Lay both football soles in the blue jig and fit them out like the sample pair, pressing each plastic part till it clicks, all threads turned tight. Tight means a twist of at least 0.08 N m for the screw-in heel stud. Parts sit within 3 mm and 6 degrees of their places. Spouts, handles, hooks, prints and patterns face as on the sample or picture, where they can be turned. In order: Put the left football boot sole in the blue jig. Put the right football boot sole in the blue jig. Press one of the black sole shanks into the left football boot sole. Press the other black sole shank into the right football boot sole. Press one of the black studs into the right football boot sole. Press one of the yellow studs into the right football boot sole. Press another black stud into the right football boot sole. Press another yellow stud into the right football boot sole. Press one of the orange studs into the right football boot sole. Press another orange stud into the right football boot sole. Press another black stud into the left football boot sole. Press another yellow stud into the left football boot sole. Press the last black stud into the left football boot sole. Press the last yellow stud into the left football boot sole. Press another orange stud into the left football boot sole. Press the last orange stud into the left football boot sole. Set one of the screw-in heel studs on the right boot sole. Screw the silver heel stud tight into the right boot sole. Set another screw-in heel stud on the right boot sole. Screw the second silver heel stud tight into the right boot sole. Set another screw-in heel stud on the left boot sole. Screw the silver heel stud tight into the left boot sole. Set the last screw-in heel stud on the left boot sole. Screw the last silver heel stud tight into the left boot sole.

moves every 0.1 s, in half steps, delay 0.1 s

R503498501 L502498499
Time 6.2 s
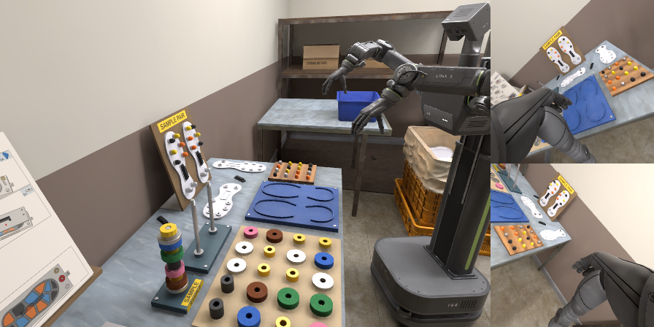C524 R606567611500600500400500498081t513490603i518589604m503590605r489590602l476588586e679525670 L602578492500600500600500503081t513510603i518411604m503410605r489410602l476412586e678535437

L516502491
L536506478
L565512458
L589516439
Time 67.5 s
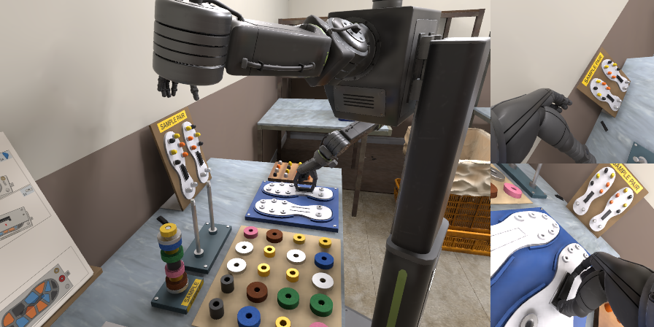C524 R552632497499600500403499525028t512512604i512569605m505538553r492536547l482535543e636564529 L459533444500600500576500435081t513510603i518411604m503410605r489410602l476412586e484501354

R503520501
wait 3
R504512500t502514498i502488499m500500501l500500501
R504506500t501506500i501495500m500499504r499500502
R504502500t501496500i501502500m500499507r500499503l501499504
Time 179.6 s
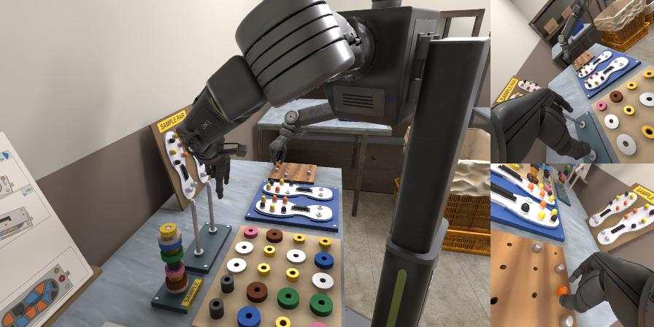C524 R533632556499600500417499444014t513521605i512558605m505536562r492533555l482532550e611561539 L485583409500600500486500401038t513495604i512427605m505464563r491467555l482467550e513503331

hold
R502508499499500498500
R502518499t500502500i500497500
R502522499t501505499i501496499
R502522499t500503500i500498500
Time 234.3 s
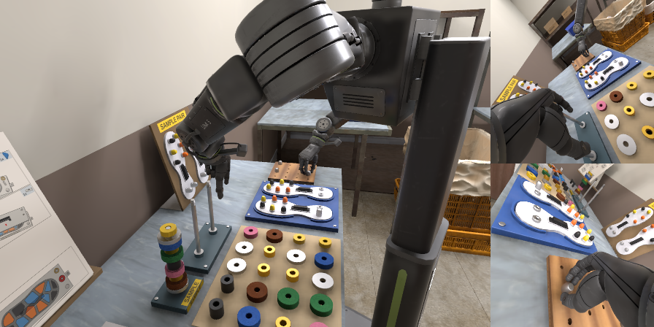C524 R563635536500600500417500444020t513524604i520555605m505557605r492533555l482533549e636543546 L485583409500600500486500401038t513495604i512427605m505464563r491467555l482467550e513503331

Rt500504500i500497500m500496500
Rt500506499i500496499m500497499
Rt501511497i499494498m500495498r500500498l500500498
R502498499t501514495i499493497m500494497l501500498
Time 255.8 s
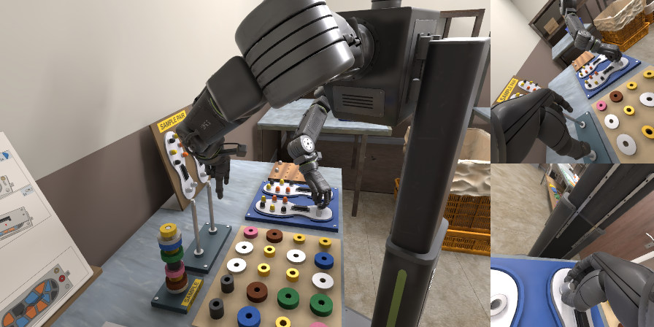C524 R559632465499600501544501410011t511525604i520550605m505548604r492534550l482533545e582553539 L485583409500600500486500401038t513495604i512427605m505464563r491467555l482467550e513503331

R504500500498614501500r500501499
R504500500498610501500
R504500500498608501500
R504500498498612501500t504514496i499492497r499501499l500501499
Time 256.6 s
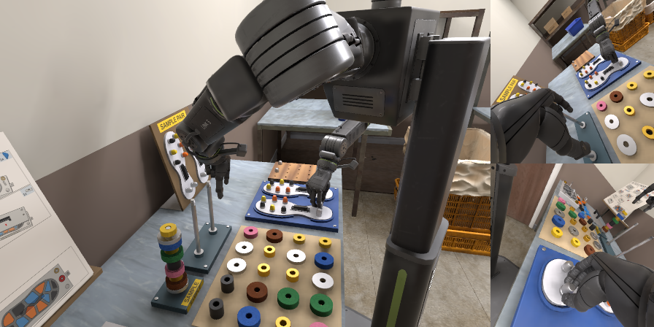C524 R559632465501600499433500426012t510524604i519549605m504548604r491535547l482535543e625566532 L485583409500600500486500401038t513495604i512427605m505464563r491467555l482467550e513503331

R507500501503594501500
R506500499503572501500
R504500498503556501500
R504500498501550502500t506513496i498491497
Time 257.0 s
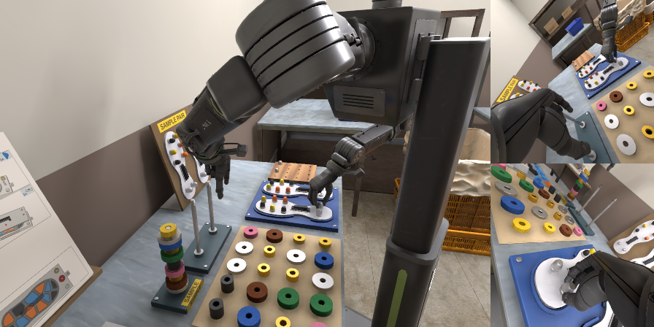C524 R559632465500600499402500481011t511526604i520550605m504549604r491536547l482535542e641572514 L485583409500600500486500401038t513495604i512427605m505464563r491467555l482467550e513503331

R504500498500548500500
R504500498500546500500
R504500498500546500500e516510436
R503500497500546500500
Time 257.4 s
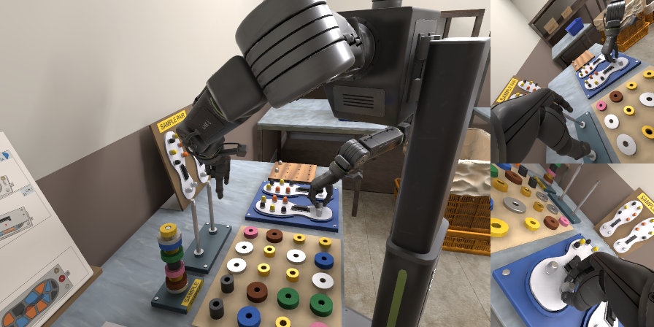C524 R559632466500600499400500507012t512526604i519551606m504549604r491536547l482535542e646574503 L485583409500600500486500401038t513495604i512427605m505464563r491467555l482467550e513503331

R503500497500546500500
R503500497500546500500
R503500497502546499500
R503500497502562499500t502507498i499495498m500498499
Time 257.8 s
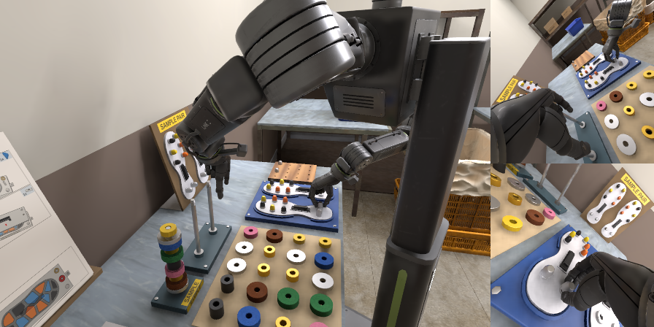C524 R559632466500600499405500532012t512526604i519551606m504549604r491536547l482535542e648575493 L485583409500600500486500401038t513495604i512427605m505464563r491467555l482467550e513503331

R500500496500588500500t499500500i500499500m500499500e499498343
R503500497500592500500t500499500i500501500m500501500e495488323
R505500498502568499500t501499500i500502500m500502500
Rt501498500i500503500m500502500
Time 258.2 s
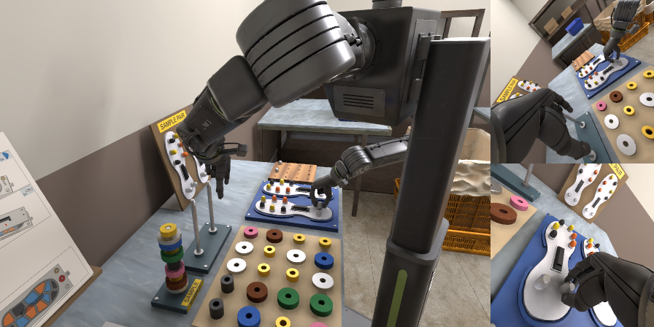C524 R559632465499600499425500566014t511524604i519552606m504550605r491536547l482535542e648576474 L485583409500600500486500401038t513495604i512427605m505464563r491467555l482467550e513503331

Rt501497500i500503500m500502499
R503500503t500495500i500507499m500506499r500499503l500499503
Rt500497500i500505500m501507500
R500498500500478500500t500498500m501505501r500498506l500498505
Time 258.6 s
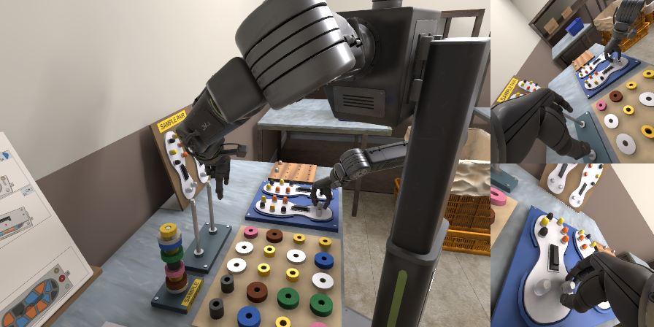C524 R559632465500600500436500577020t512522604i519555606m504554605r491536547l482535542e648574465 L485583408500600500486500401038t513495604i512427605m505464563r491467555l482467550e513503331

R500498500500436500500r500499503l500499503
R500498500500398500500
R501500502500376500500m500499500r500500502l501500501e511500679
R502500504498366501500l501500501
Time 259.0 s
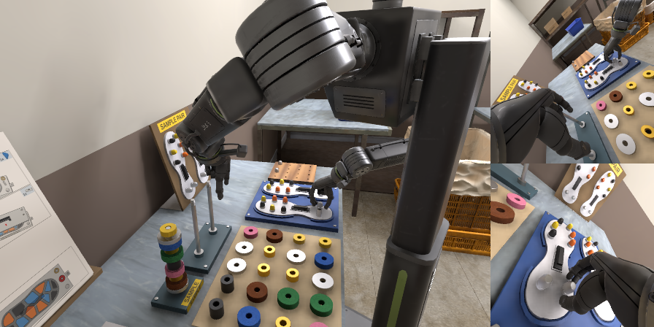C524 R559631465500600500419500558028t512520604i519560606m505560605r492534552l482533547e650575474 L485583408500600500486500401038t513495604i512427605m505464563r491467555l482467550e513503331

R502500504498362501500
R503500503500362500500r500500502l500500501
R503500503500364500500l500500502
R504498505499368498500
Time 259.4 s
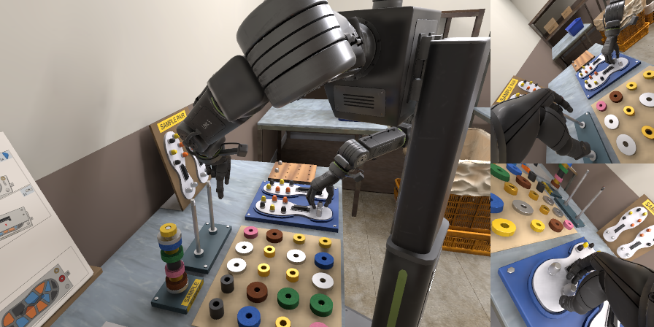C524 R559632464499600500401499488027t512519604i519560606m505559605r492534554l482533548e646574505 L485583409500600500486500401038t513495604i512427605m505464563r491467555l482467550e513503331

R505498507499372498500
R505500507499378498500
R503500507499382498500
R502500505499386498500
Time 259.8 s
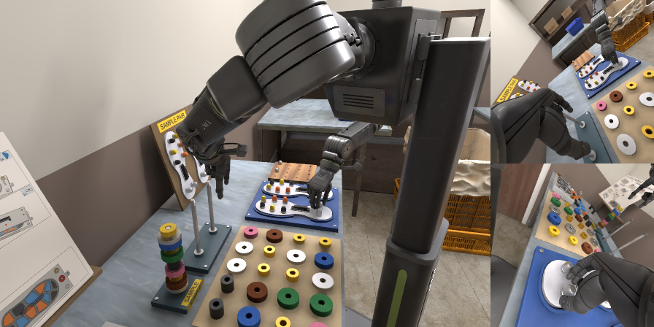C524 R559632464499600501427500432027t512519604i519560606m505559605r492534555l482533550e627567529 L485583409500600500486500401038t513495604i512427605m505464563r491467555l482467550e513503331

R502498505499390498500i501500500
R502498504499390498500
R504498500499388498500m501502500
R505500498499382498500m501505501
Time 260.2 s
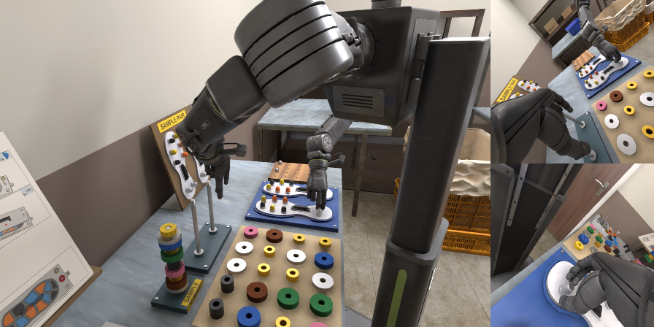C524 R559632465499600501480500402026t512519604i520559606m504556605r492534555l482533550e606560539 L484583409500600500486500401038t513495604i512427605m505464563r491467555l482467550e513503331

R505498498499374498500m501506501
R502498499499368498500e364480459
R500498500500364500500m500501500
R500498500502362499500t500505500i500494500m500495500e368476433
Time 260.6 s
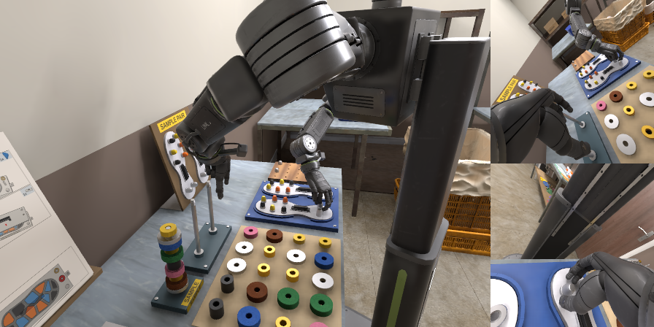C524 R559632465499600500552500415028t512519604i520559606m506560605r492534555l482533550e586557537 L485583408500600500486500401038t513495604i512427605m505464563r491467555l482467550e513503331

R500498500502360499500e365464422
R501498502502384499500i500493500m500495500
R501498502502424499500t500504500i500493500m500495500
Rt500499500i500493500m500495500
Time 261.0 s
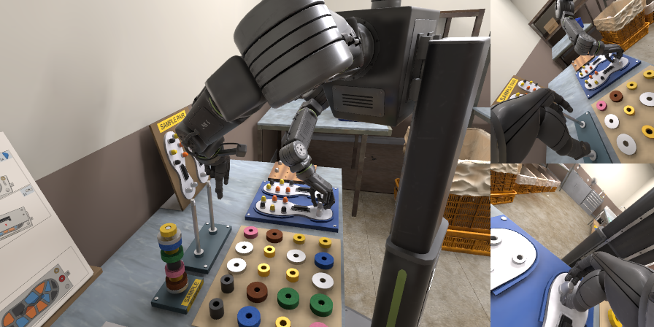C524 R559632465499600499593500464020t512523604i520554606m506556605r492534555l482533550e565552526 L484583409500600500486500401038t513495604i512427605m505464563r491467555l482467550e513503331

Ri499499499m500495500
Ri499500499m500495500
Rm500495500
R502500499500506500500m500495500
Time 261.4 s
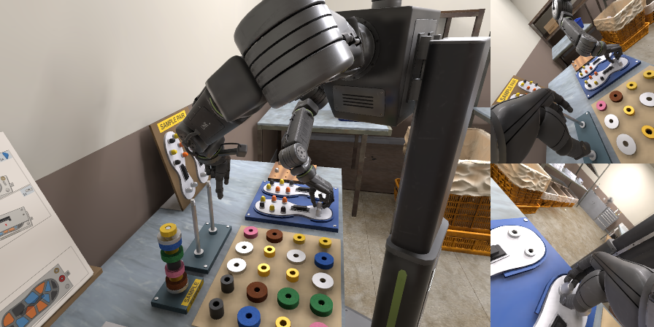C524 R559632465500600499599500488016t512522605i520551606m506550605r492534555l482533550e562551523 L485583409500600500486500401038t513495604i512427605m505464563r491467555l482467550e513503331

R502500499500542500500t500505499i500497499m500498499e522500525
R502500499500582500500t501510498i499495498m499497497r500500498l500500498
R503502501500616500500t501509498
R503502503500630500500t502509498i499495499m499497498r500500497l501500498
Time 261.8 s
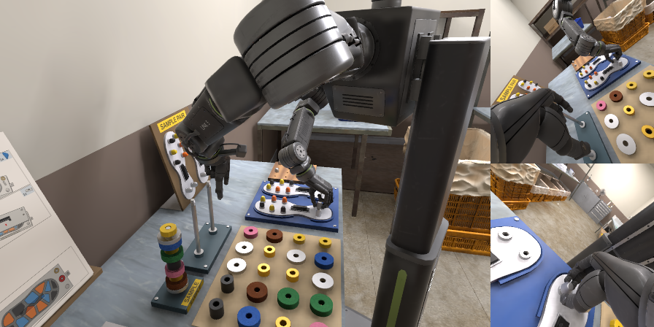C524 R559632465500600500595500470013t512523604i520550605m506547605r492534555l482533550e565552526 L484583408500600500486500401038t513495604i512427605m505464563r491467555l482467550e513503331

R503500503498636501500t503510498m500497499l501501498e611510569
R503500503498636501500t503511497i499494498m500496499r500500498
R503500501498632501500t503513496i499493497r500500498l500500498
R503500501497628499500t504514496i499492497m500495498r500500498l500500498
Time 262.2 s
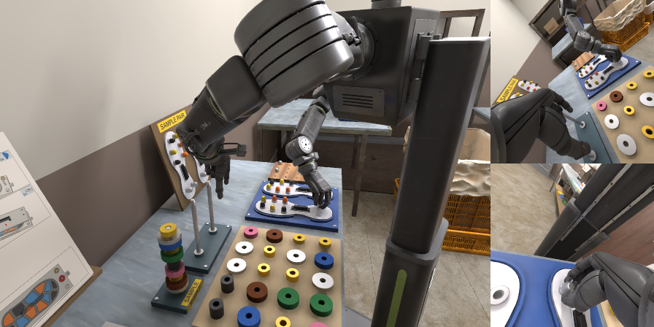C524 R559632465499600501552501415012t511524604i520550605m505547605r492534552l482534547e581553537 L485583409500600500486500401038t513495604i512427605m505464563r491467555l482467550e513503331

R504500500497620499500r500500498
R506500499496614502500r500500498l500500498
R506500499498610501500r500501498
R506500499498610501500
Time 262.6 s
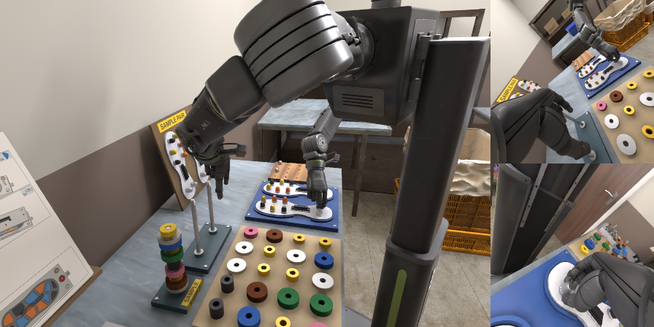C524 R559632465500600501495501400011t510525604i520549605m505547605r492534550l482534545e600557541 L485583409500600500486500401038t513495604i512427605m505464563r491467555l482467550e513503331

R506500499498614501500
R506500499499618503500t506514496r500501499l500501499
R506500499501624502500
R506500499501630502500t508515496
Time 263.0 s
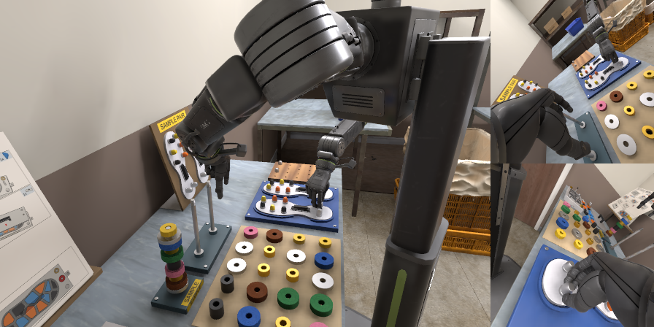C524 R558632465501600499433500426011t509524604i520549605m505547605r492535548l482534544e623565533 L485583409500600500486500401038t513495604i512427605m505464563r491467555l482467550e513503331

R508500499501634502500e620546340
R508500499500638500500e597538324
R508500499500640500500e572532311
R507500497502640499500t507511497i499495498m500496498e547524303
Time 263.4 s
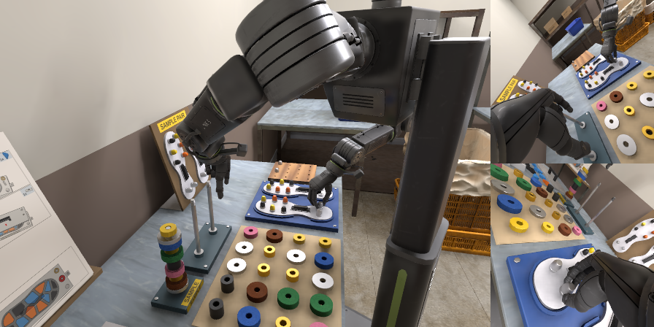C524 R558632465500600499402500479011t509524604i520549605m505548605r492536548l482534543e642573511 L485583409500600500486500401038t513495604i512427605m505464563r491467555l482467550e513503331

R507500495503640501500t502504499i499498499m500499499e522514292
R507498495503634501500t500499500i500500499m500501500e502500285
R507498495502598499500t500498500i500501500m500501500e493492335
R507498497502550499500t501498500i500501500m500501500e498488400
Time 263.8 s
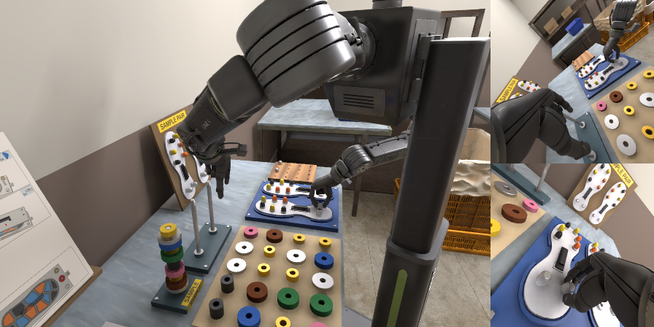C524 R559632465499600499419500559013t509524604i520550605m505549605r492536548l482534543e648576480 L485583409500600500486500401038t513495604i512427605m505464563r491467555l482467550e513503331

R506498499502480499500t500497500i500502500m500500499e516488486
R503500501502422499500t501494500i500506500m500504499r500500501l500500501
R503498501500382500500t502496500i499508500m500507499r500499504l500499503
R501498502501364502500t502498500m500508499r500499503
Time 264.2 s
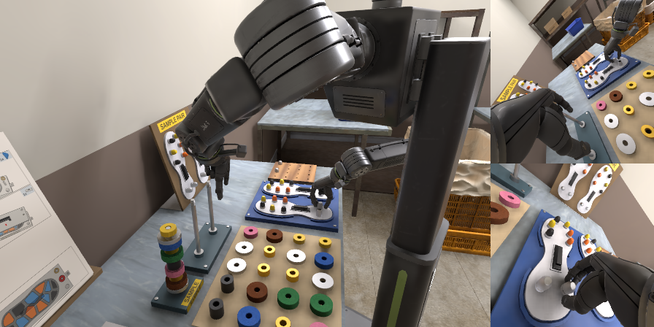C524 R559632465500600500423500563020t509521604i520554605m505554605r492536548l482534543e649574472 L485583408500600500486500401038t513495604i512427605m505464563r491467555l482467550e513503331

R501498502501356502500t502501500i500503500m500504500r500498503l501499505e468488715
R501498502500354500500r500498503
R503500503500356500500i500499500m500499500
R505500507499360498500m500499500r500500502
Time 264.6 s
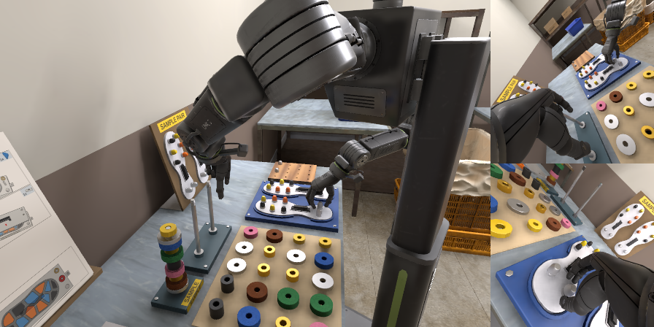C524 R559632464499600500400499502028t512519604i520560605m505561605r492534551l482533548e646574502 L485583408500600500486500401038t513495604i512427605m505464563r491467555l482467550e513503331

R505500507497364499500l500500501
R506500508499370498500r500500501
R503498507499376498500r500500501
R504500505499380498500
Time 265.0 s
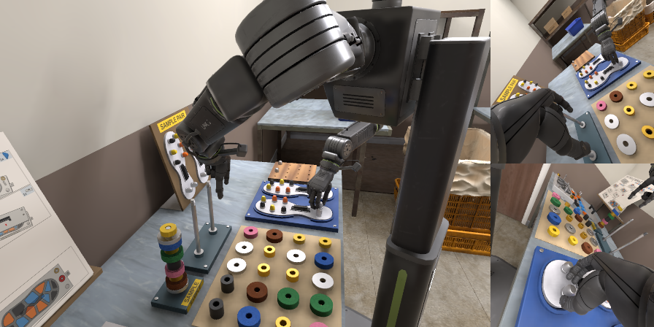C524 R559632464499600501433500426027t512520604i519558605m505560605r492533554l482533550e627567529 L485583409500600500486500401038t513495604i512427605m505464563r491467555l482467550e513503331

R502498504499382498500r500501501
R503498503499382498500
R507500501499376498500
R505500498499376498500m501505502
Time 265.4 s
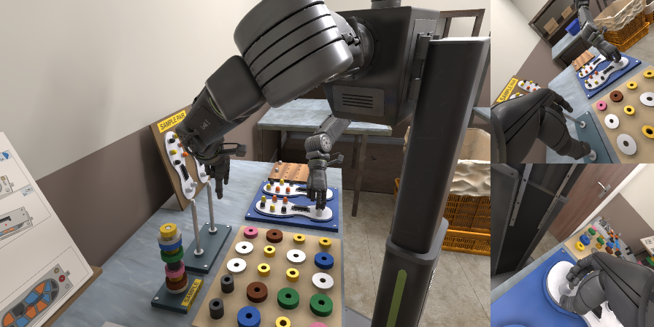C524 R559632465499600500491500400025t512520604i520559605m504555604r492534555l482533550e604560539 L484583409500600500486500401038t513495604i512427605m505464563r491467555l482467550e513503331

R503498497500406500500m501506502
Rm501502501
hold
Rm500499499
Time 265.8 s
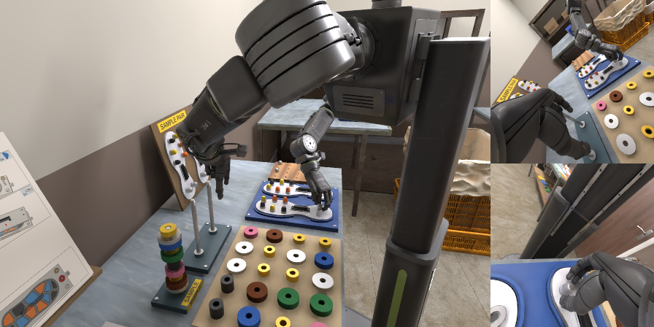C524 R559632465499600500544500410027t512520604i520559605m506560606r492534555l482533550e588557537 L485583408500600500486500401038t513495604i512427605m505464563r491467555l482467550e513503331

hold
R503500501500498500500
hold
hold
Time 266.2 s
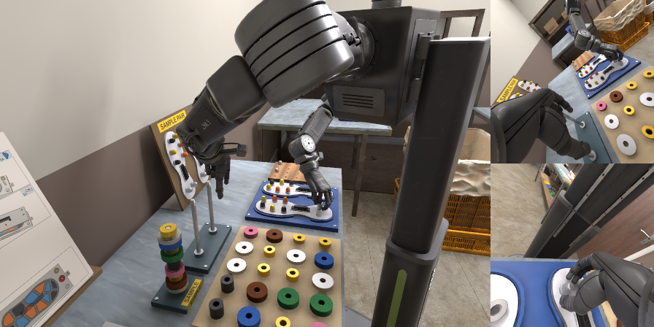C524 R559632465499600500547500412027t512520604i520559605m506559605r492534555l482533550e587557537 L485583409500600500486500401038t513495604i512427605m505464563r491467555l482467550e513503331

hold
hold
R502498499501500497500t501504500i500498500m500498500
Rt501501500i500499500m500499500
R502498499t500503500i500496500m500496500
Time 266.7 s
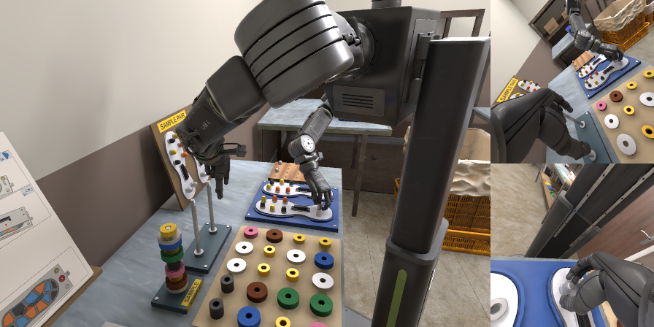C524 R559632465500600500548500412026t512520604i520558605m506559605r492534555l482533550e587557537 L485583409500600500486500401038t513495604i512427605m505464563r491467555l482467550e513503331

Rt500503500i500496500m500496500
Ri500496500
Rt500503500i500496500m500496500
Rt500498500i500496500m500496500
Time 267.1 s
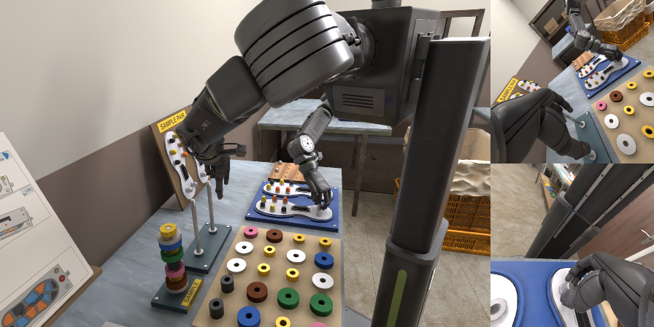C524 R559632465501600500548500412018t513523604i520554605m506555605r492534555l482533550e586557537 L485583409500600500486500401038t513495604i512427605m505464563r491467555l482467550e513503331

Ri500496500m500496500
Ri501500500m500496500
Ri500501500m500496500
Rm500496500
Rt500502500i499499500m499500500
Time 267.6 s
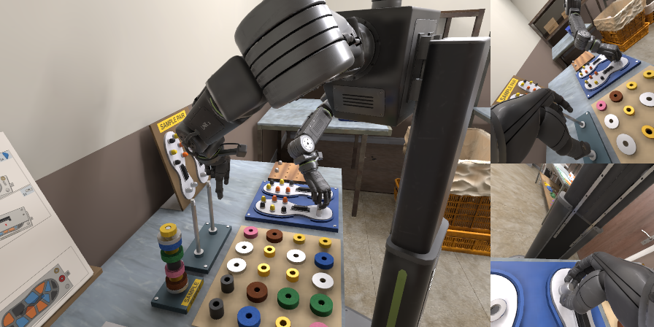C524 R559631465501600500548500412016t512521604i520552605m506549605r492534555l482533550e586557537 L485583409500600500486500401038t513495604i512427605m505464563r491467555l482467550e513503331

Rt501508499i499495499m499498499r500500499l500500499
Rt501510498m500497498r500500497l500500498
R503500501500506500500t501508498
R503500501501540502500t501509498i500495498m500496498l501500498
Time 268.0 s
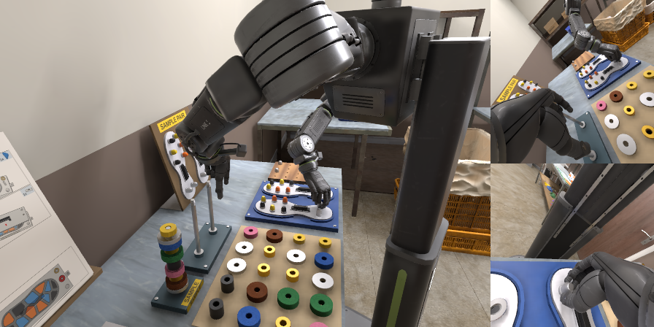C524 R559632465501600500548500412013t513523604i519550605m505548605r492534554l482533549e586557537 L485583409500600500486500401038t513495604i512427605m505464563r491467555l482467550e513503331

R504502500501576502500t501511497i499494498m499495498r500500498l501500498
R504502500501600502500t501512497r500500498
R504502500498606501500t502513496i499493497m500495497r499500498l500500498
R503500501498598501500t503515495m500494497r499500498l500500498
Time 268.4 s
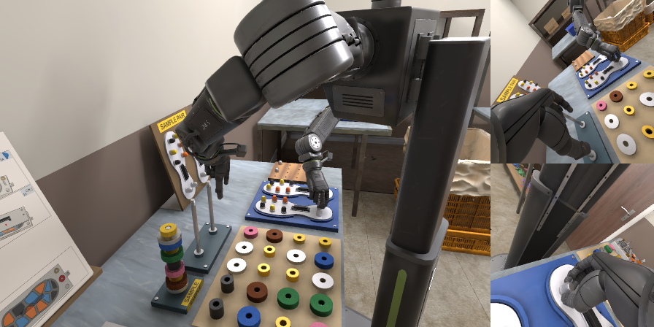C524 R559632465500600501518501402012t511524604i520550605m505547604r492534551l483533547e595558539 L485583409500600500486500401038t513495604i512427605m505464563r491467555l482467550e513503331

R503500501498588501500t504517495i499492497m500493497r500500498
R504500500498580501500r500501498l500500498
R504500500500576500500l500501498
R505500502501574502500i498492497r500501499
